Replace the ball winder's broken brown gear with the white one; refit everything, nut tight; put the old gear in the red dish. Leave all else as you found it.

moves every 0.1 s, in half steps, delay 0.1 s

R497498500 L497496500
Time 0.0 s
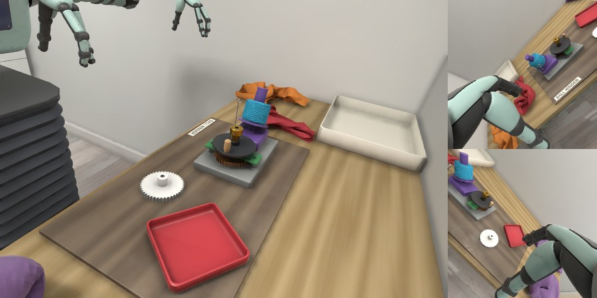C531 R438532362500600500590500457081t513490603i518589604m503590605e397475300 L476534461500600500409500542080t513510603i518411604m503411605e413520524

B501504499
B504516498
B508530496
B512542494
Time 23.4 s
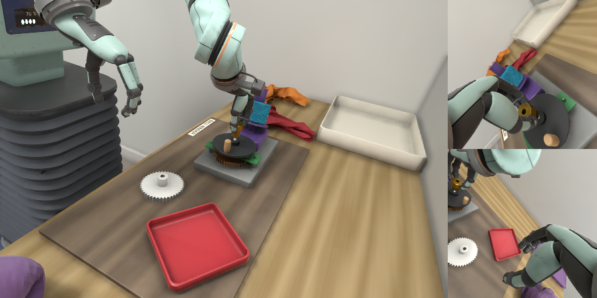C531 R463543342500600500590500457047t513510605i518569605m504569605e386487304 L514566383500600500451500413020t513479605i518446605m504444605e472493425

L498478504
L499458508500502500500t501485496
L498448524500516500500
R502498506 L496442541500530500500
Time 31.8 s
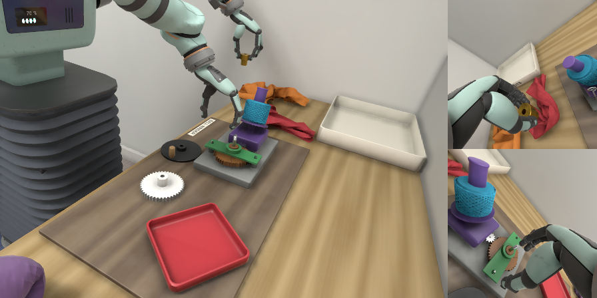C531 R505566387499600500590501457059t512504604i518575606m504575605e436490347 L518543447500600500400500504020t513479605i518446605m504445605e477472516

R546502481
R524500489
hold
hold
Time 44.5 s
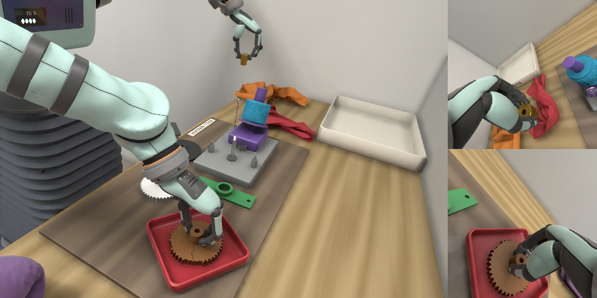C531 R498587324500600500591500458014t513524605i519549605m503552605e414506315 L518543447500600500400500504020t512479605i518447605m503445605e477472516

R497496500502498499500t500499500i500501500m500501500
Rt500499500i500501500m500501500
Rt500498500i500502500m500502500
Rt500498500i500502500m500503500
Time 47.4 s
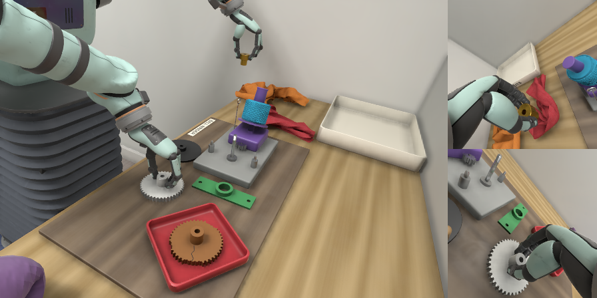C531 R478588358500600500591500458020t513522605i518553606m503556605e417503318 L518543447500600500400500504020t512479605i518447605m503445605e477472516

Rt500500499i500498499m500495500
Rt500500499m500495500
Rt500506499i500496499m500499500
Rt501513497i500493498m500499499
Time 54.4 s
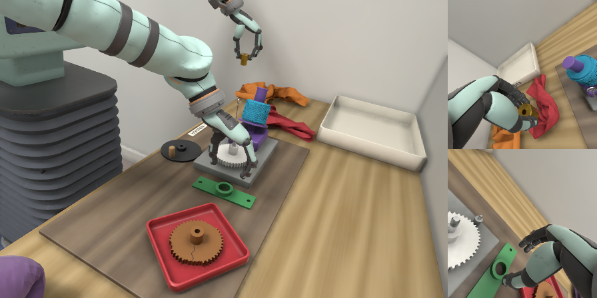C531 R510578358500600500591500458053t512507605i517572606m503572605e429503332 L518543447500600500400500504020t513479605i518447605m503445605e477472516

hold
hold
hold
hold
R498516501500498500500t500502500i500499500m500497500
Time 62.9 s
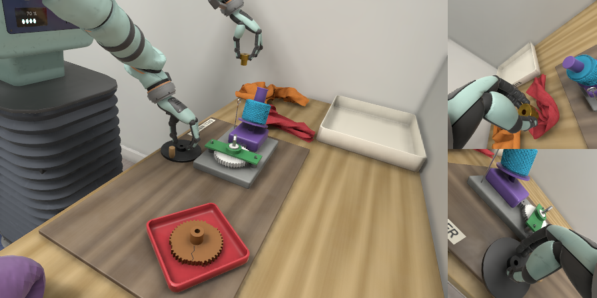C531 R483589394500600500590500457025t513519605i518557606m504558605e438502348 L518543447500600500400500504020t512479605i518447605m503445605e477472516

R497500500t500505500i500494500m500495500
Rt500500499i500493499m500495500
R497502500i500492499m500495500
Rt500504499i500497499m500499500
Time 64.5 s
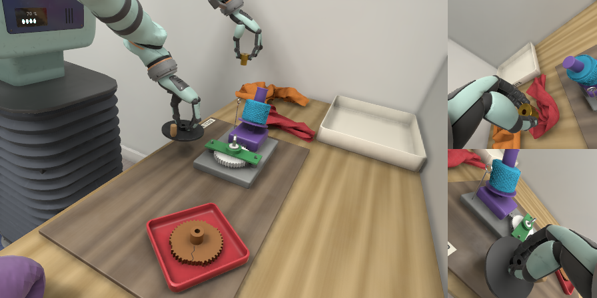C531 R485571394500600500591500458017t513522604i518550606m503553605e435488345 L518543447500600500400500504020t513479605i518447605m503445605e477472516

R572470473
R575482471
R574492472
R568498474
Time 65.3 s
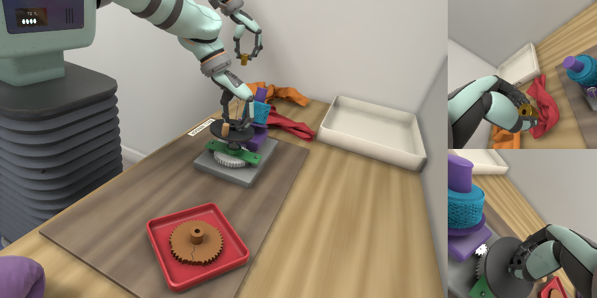C531 R513567384499600500590501457016t513523604i518550606m503553605e437494349 L518543447500600500400500504020t513479605i518447605m503445605e477472516

hold
hold
hold
R498498501
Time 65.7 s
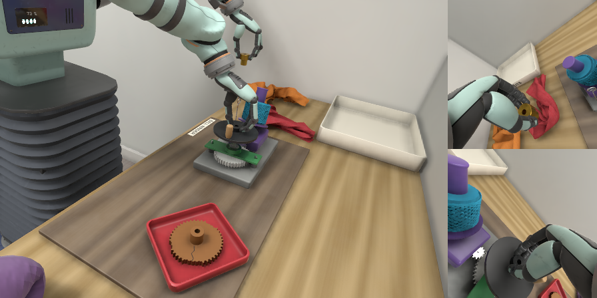C531 R514567384500600500591500458016t513523604i518550606m503553605e438495350 L518543447500600500400500504020t513479605i518447605m503445605e477472516

R498500501
R498504501
R497506500
R497506500
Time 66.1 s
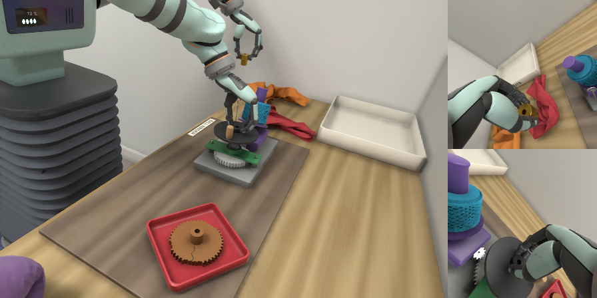C531 R514568384500600500591500458016t513523604i518550606m503553605e438496350 L518543447500600500400500504020t513479605i518447605m503445605e477472516

R497508500
R497508500
R497506500
R496506498
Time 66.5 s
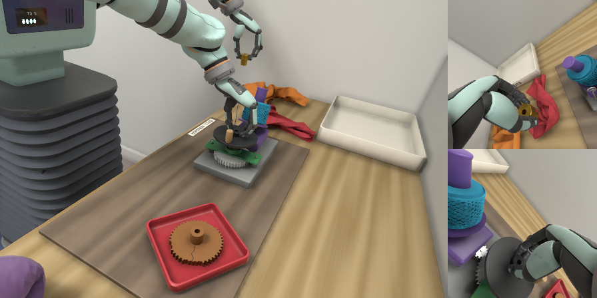C531 R514570384500600500591500457016t513523604i518550606m503553605e438497351 L518543447500600500400500504020t513479605i518447605m503445605e477472516

R496508498
R497508500 Lt500485496
R497508500
R497508500
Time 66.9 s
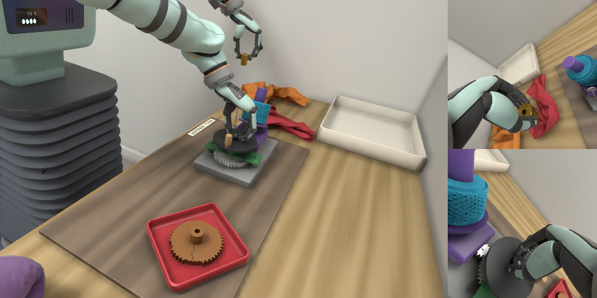C531 R514573384500600500590500457016t513523604i518550606m503553605e438499351 L518543447500600500400500504020t513479605i518447605m503445605e477472516

R497506500
R497506500
R497506500
R497502500
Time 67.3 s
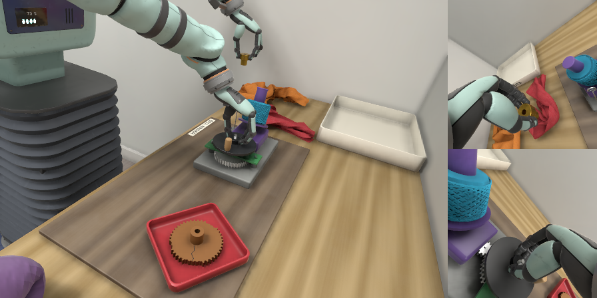C531 R514575384500600500591500457016t513523604i518550606m503553605e439500351 L518543447500600500400500504020t512479605i518447605m503445605e477472516

hold
hold
Rt500507498i500495498m500498499
R497498500500498500500t500499500i500499500m500499500
Ri500501500m500501500
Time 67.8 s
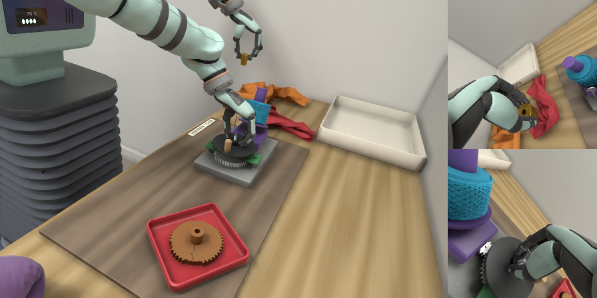C531 R514576384500600500591500458017t513522604i518550605m503553605e439501351 L518543447500600500400500504020t512479605i518447605m503445605e477472516

Rt500499500i500502500m500502500
Rt500499500i500503500m500503500
R496494498t500498500i500503500m500503500
R496472498t500492500i500514500m500508500
R495448496t500491500i500515499m500510500
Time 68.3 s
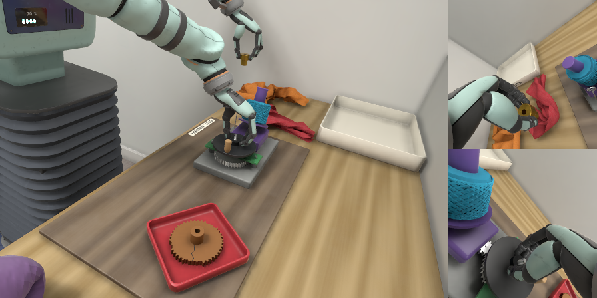C531 R514575384500600500591500458023t512519605i518554606m503557605e438499351 L518543447500600500400500504020t512479605i518447605m503445605e477472516

R484438489500502500500t500495500i500510500e488466481
R472438479m501504500e480462467 L496494495
R454444459e469458449 L494494472500492500500
R438450441500500500500 L488494444500480500500
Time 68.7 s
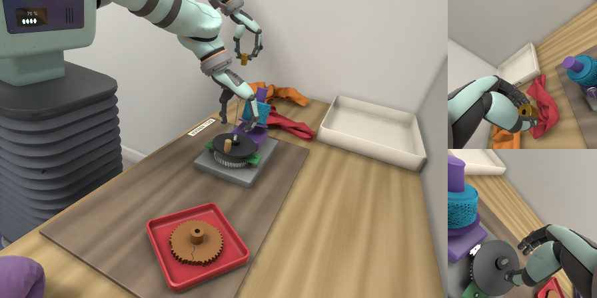C531 R511564382500600500591500458040t512513605i518566606m503565605e436492346 L518543447500600500400500504020t512479605i518447605m503445605e477472515

R429454433 L485494416502470499500
R424456432 L484494399502464499500
R422460433 L482492393499462498500
R420464437 L482494393499462498500
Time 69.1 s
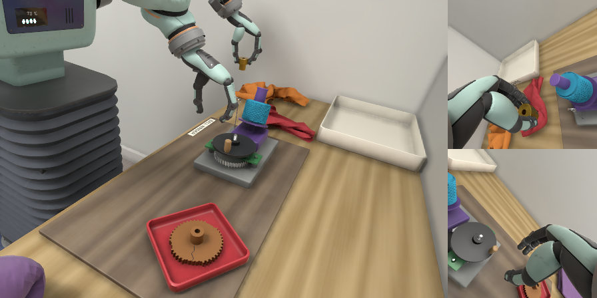C531 R497554368501600500591499458040t512513605i518566606m504566605e423482330 L516543430500600501402500482020t512479605i518447605m503445605e483465492

R416470438 L484500396500462500500
R414476440 L487508397500460500500
R416478438 L492522406499452498500
R420478440 L496534418499446498500
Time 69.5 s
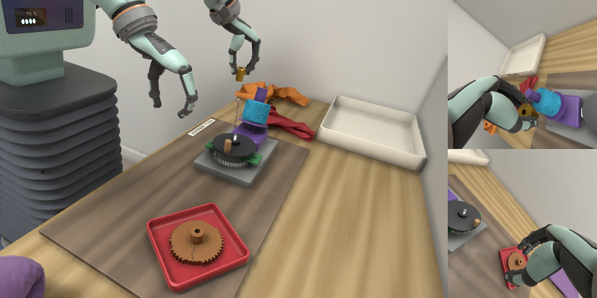C531 R477547352501600500591499458040t512513605i518566606m504566605e400475314 L513545403500600501414500449020t512479605i518447605m503445605e479466452

R431482452 L501542424499446498500
R450486467 L504548432499448498500
R474492485 L504548449499456498500
L503544465497468500500
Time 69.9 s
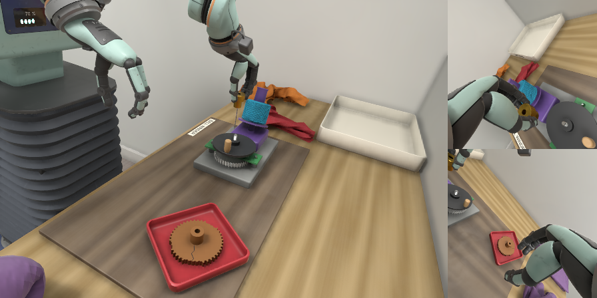C531 R465544343501600500591499458040t512513605i518566606m504566605e388474309 L513554388500600501439501421020t512479605i518447605m503445605e475478433

L502542483496484498500
L500536497
L500518503
R497496502 L497502502500500500500
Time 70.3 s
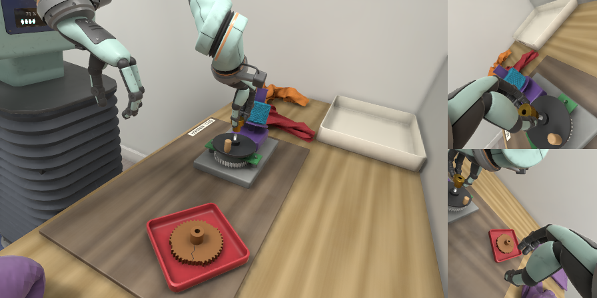C531 R464544342500600500591500458040t512513605i518566606m504566605e387474309 L514564382500600500451500413020t512479605i518447605m503445605e472491425

hold
hold
hold
hold
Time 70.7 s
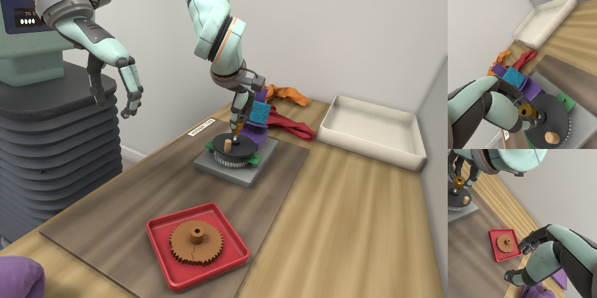C531 R464544342500600500591500458040t512513605i518566606m504566605e386474309 L514565382500600500451500413020t512479605i518447605m503445605e472492424

R501496504 L500496507
L502496509t502485496
R501496504
L498496504
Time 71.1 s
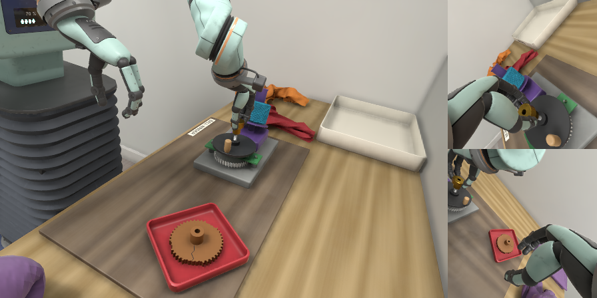C531 R464544342500600500591500458040t512513605i518566606m504566605e387474309 L514565383500600500451500413020t513479605i518447605m503445605e473492425

hold
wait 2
L498498504
L496500505
L498504504
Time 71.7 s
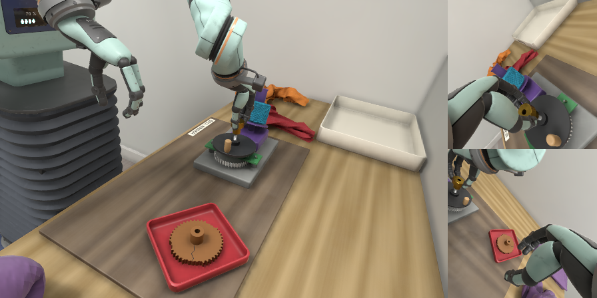C531 R464544342500600500591500458040t512513605i518566606m504566605e387474309 L514565383500600500451500413020t513479605i518447605m503445605e473492425

L498504504
L498504504
L500504503
L498506504
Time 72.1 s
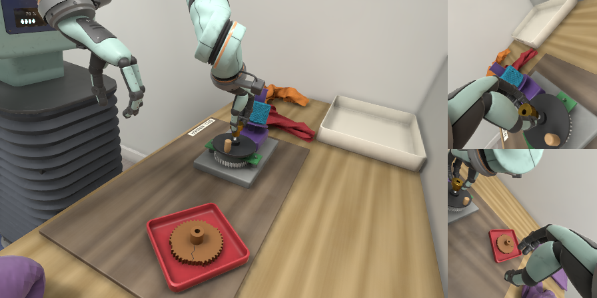C531 R464544342500600500591500458040t512513605i518566606m504566605e387474309 L514566383500600500451500413020t513479605i518447605m503445605e473493425

L498504504
hold
L498498504
hold
hold
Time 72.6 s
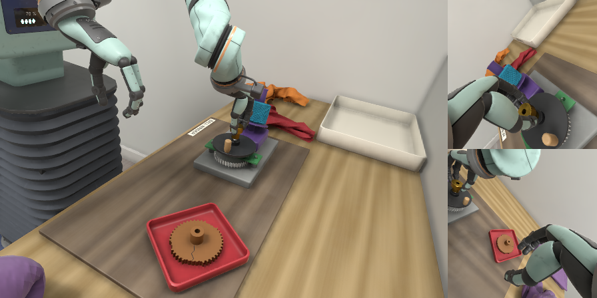C531 R464544342500600500591500458040t512513605i518566606m504566605e387474309 L514568383500600500451500413020t513479605i518446605m503445605e473494425

L498498504500530500500t500483495i499510496e516490518
L497498502500560500500t501482494i499511496m501507497
L497498502500568500500t500481494
R498496504 L497498502500570500500i500512496
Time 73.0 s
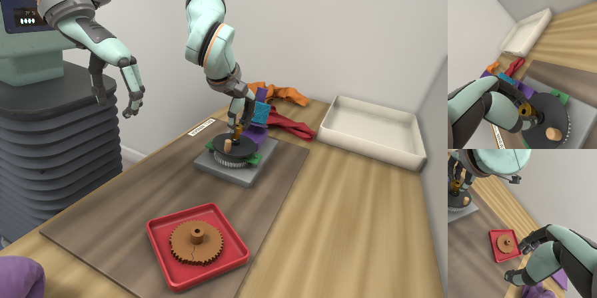C531 R464544342500600500591500458040t512513605i518566606m504566605e387474309 L514568383500600500424500435020t514479605i517446605m504445605e477488431

L497498502500570500500
L497496502500566500500
L497496502500540500500
L498498504498514501500
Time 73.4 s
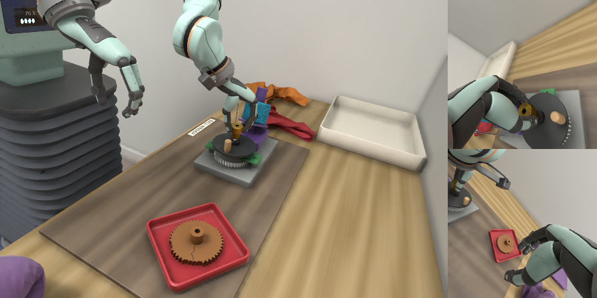C531 R464543342500600500591500458040t512513605i518566606m504566605e387474309 L513568383500600501404500472020t514478605i519446605m504445605e481484438

hold
hold
Lt500486496i499509497m500505498
L498496504500498500500t500495499i500503499m500502499
Lt500501500i500499500m500499500
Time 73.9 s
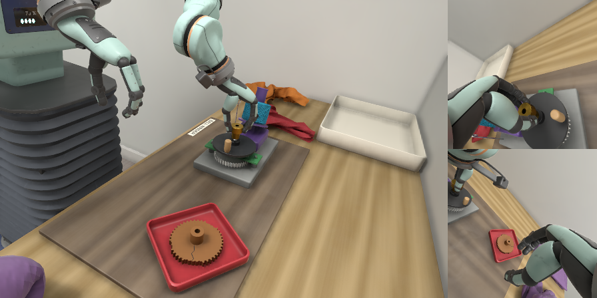C531 R464543342500600500591500458040t512513605i518566606m504566605e387474309 L513568383500600500403500475020t514478605i519446605m504445605e482484440

Lt500501500i500499500m500499500
Lt500502500i500498500m500498500
Lt500502500i500498500m500498500
Lt500505500i500494500m500495500
L501496504t499505500i499493500m500494500
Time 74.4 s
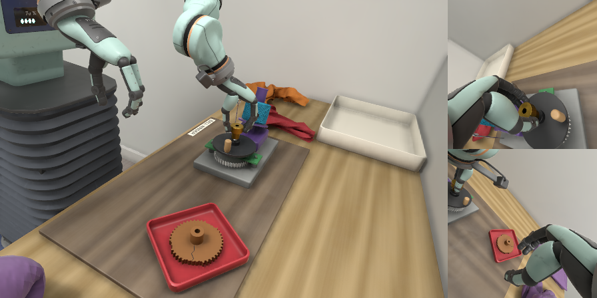C531 R464543342500600500591500458040t512513605i518566606m504566605e387474309 L513568383500600500403500474028t514482605i519442605m504441605e482484440

L506490508t499503500
L510486513499502498500
L512488519
L513492520
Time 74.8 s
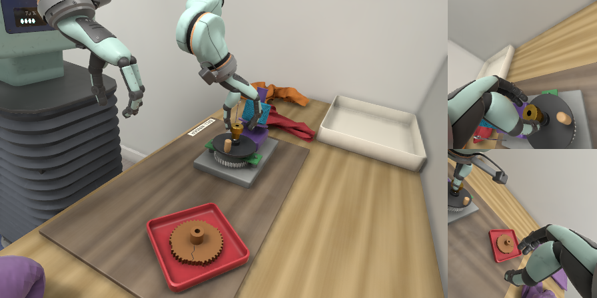C531 R464543342500600500591500458040t512513605i518566606m504566605e387474309 L515566384500600500403500475038t514487605i518437605m504436605e483483442

L516494521t499496499
L517494520t499493499
L522496513t500490499
L525496504t502489499
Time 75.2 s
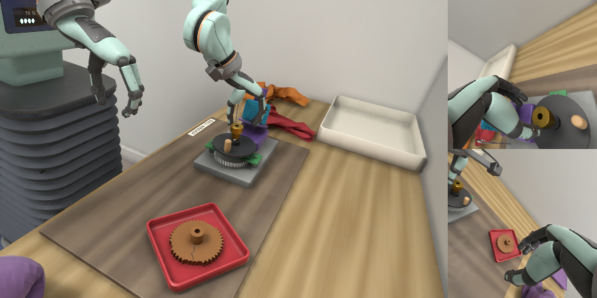C531 R464543343500600500591500458040t512513605i518566606m504566605e387474309 L519566388500600500403500475041t509490604i518436605m504436605e485482446

L523494490t504490499
L517496482t506492500
L505498476
L494498475t505500501
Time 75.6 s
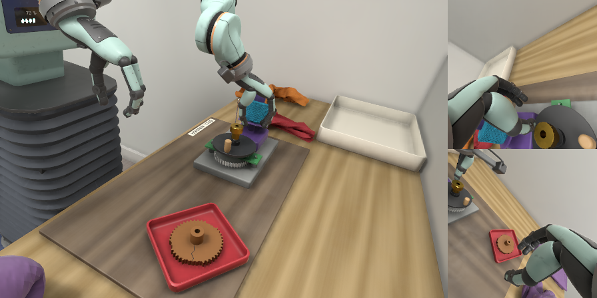C531 R464543343500600500591500458040t512513605i518566606m504566605e387474309 L523566385500600500403500475030t513479604i518436605m504436605e484485443

L486496481500500500500t501503501
L479496488t501507501
L475496496t500510501
L475496506t497512501
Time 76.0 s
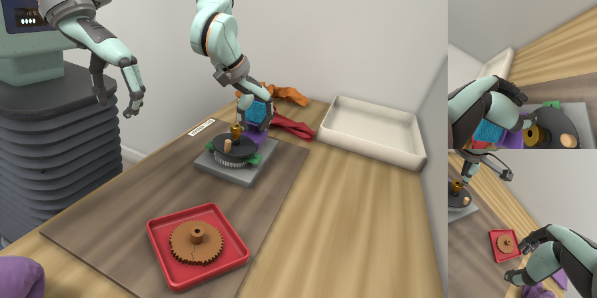C531 R464544342500600500591500458040t512513605i518566606m504566605e387474309 L520566382500600500403500475027t517476604i518436605m504436605e483486441

L478498514t494512501
L484498522t492511500
L492498526t490508500
L500498527t490503499
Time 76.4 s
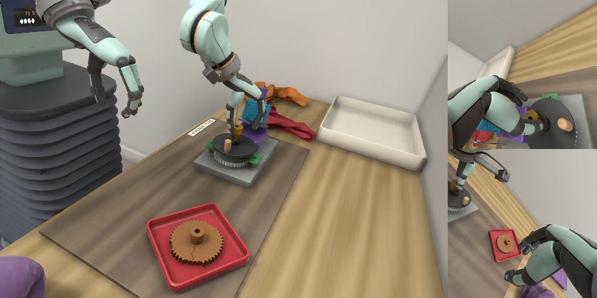C531 R464543342500600500591500458040t512513605i518566606m504566605e387474309 L516566384500600500403500475041t517490605i518436605m504436605e483483442

L508498524t493499500
L513500518t496496500
L518498511t499495500
L522496503t501494500
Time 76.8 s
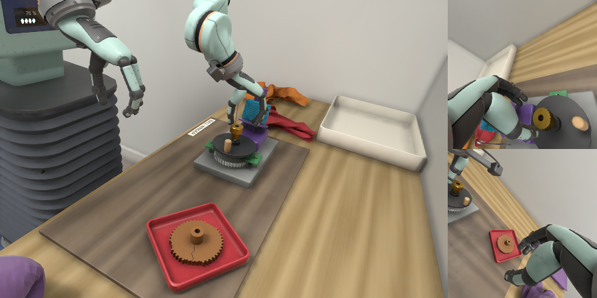C531 R464543343500600500591500458040t512513605i518566606m504566605e387474309 L518566388500600500403500475042t507491604i518436605m504436605e484482445

L520498493t503494500
L516498485t505493500
L506498478t507495500
L495498474t510497501
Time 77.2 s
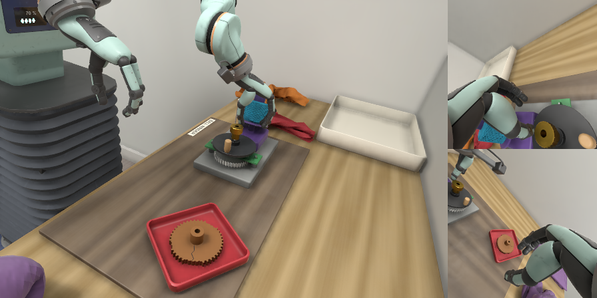C531 R464543343500600500591500458040t512513605i518566606m504566605e387474309 L523566386500600500403500475034t505484603i518436605m504436605e485485445

L485498476t510501501
L476498485t508504501
L472498496t506508502
L472500506t502511502
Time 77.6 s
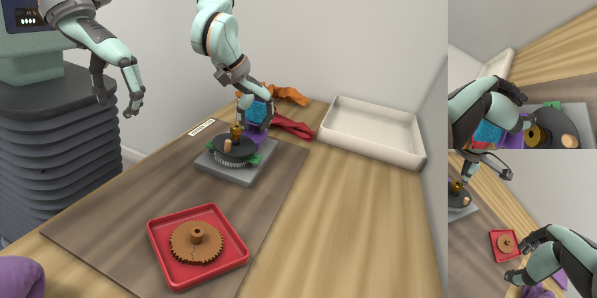C531 R464544342500600500591500458040t512513605i518566606m504566605e387474309 L519566382500600500403500475027t518477603i518436605m504436605e483485441

L478500514t498512502
L484500519t495511501
L490500523t493509501
L496502525t492506500
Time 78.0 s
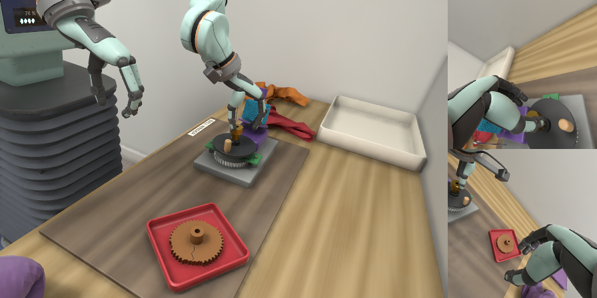C531 R464543342500600500591500458040t512513605i518566606m504566605e387474309 L516566384500600500403500475038t521488605i518436605m504436605e483484442

L506502525t491502500
L516500521t491497499
L521500514t492493499
L524500505t496490499
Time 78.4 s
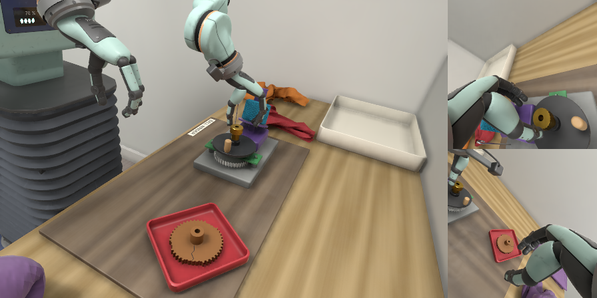C531 R464543343500600500591500458040t512513605i518566606m504566605e387474309 L518566388500600500403500475046t511495604i518436605m504436605e485483445

L521498494t500489500
L516498485t503490500
L506498478t506492500
L495498474t508495501
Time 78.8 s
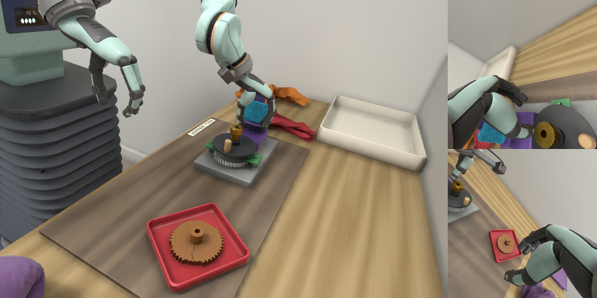C531 R464543343500600500591500458040t512513605i518566606m504566605e387474309 L523566386500600500403500475034t505484603i518436605m504436605e485485445

L483500478t509499501
L478500487t507503501
L475498496t506507501
L474498505t503511502
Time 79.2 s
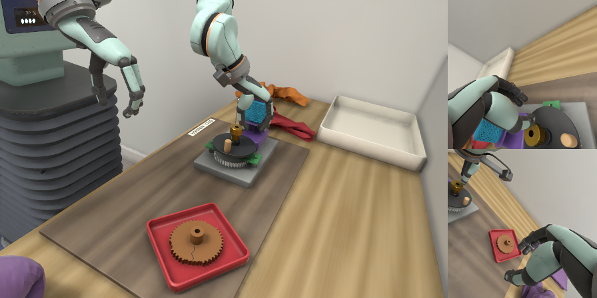C531 R464544342500600500591500458040t512513605i518566606m504566605e387474309 L520566382500600500403500475025t515474603i518436605m504436605e484486441

L476500515t499513502
L483500520t495513502
L489500516t493511501
Lt492508500
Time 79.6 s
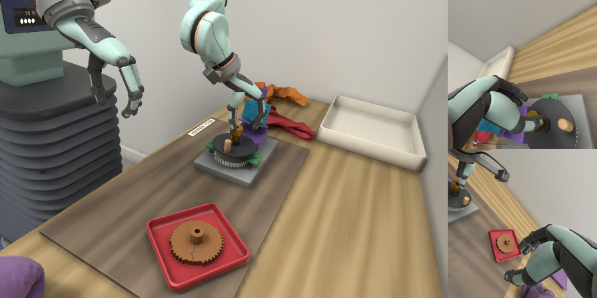C531 R464543342500600500591500458040t512513605i518566606m504566605e387474309 L516566384500600500403500475036t520486605i518436605m504436605e483484442

Lt491504500
Lt491502500
L498500504t493499500
Lt495497500
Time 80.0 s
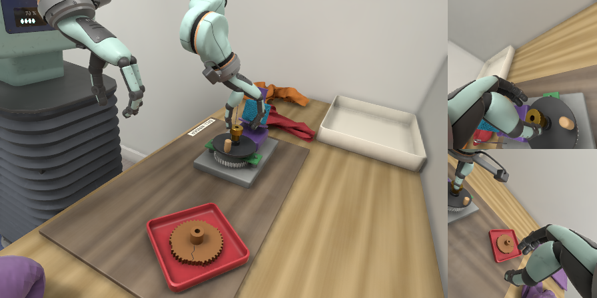C531 R464543342500600500591500458040t512513605i518566606m504566605e387474309 L516566384500600500403500475042t511492605i518436605m504436605e483484442

L499498508t498495500
L500498517t499495500
L506498521t500494499
L513498520t501493499
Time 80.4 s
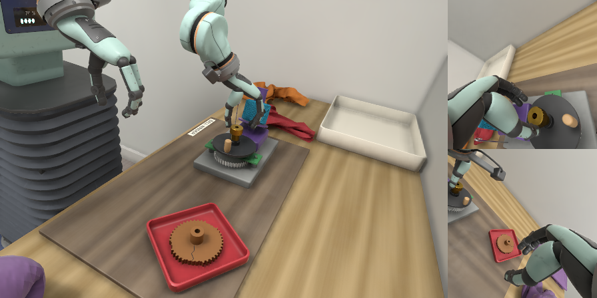C531 R464543342500600500591500458040t512513605i518566606m504566605e387474309 L516567386500600500403500475041t509490605i518436605m504436605e484483444

L519498516t502492499
L523498508t503492499
L523498498
L519498486t505494500
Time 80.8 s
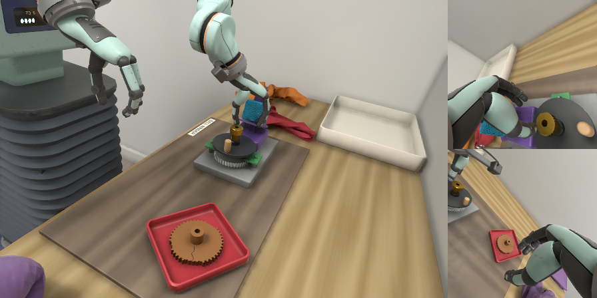C531 R464543343500600500591500458040t512513605i518566606m504566605e387474309 L520567388500600500403500475036t509485604i518436605m504436605e485484446

L509500478t505497500
L498498477t506499501
L490498473t505502501
L485498466t503504501
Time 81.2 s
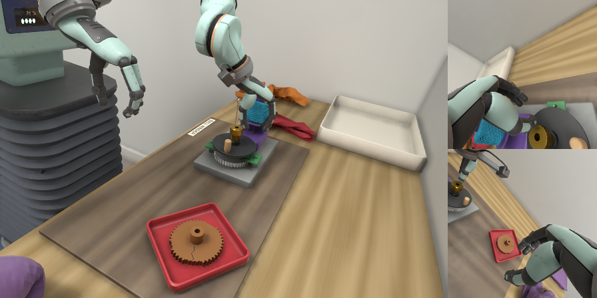C531 R464543343500600500591500458040t512513605i518566606m504566605e387474309 L522567383500600500403500475029t514478604i518436605m504436605e484487442

L476498475t502506501
L466496495t499505501
L464500515t498503500e494482499
L472506529
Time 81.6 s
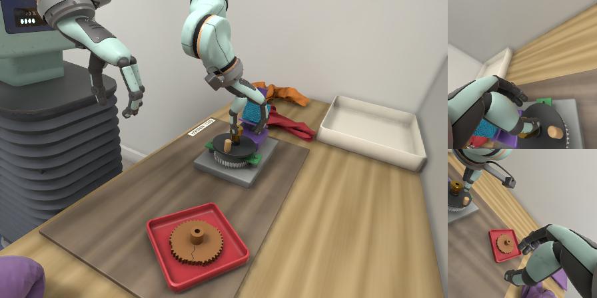C531 R464543342500600500591500458040t512513605i518566606m504566605e387474309 L516567379500600500403500475035t515484605i518436605m504436605e482487439

L482506526
L492502513
L499500506t499500500
hold
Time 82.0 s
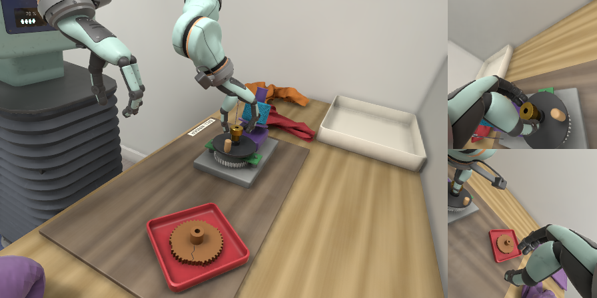C531 R464543343500600500591500458040t512513605i518566606m504566605e387474309 L513568383500600500403500475035t513485604i518436605m504436605e482484440

hold
hold
hold
L498496501
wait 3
L498498504500456500500t500495500i500505500m500505500
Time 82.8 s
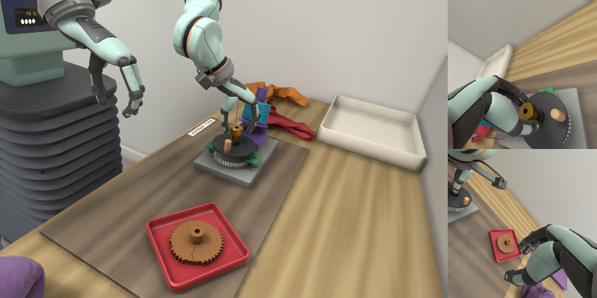C531 R464543342500600500591500458040t512513605i518566606m504566605e387474309 L513569383500600500403500475036t513485604i518436605m504436605e482484440

L498498504500410500500
L497496500500396500500t500495500i500505500m500505500
L498496501500404500500t500501500i500505500m500505500e457556433
L497496502500442500500i500505500m500505500
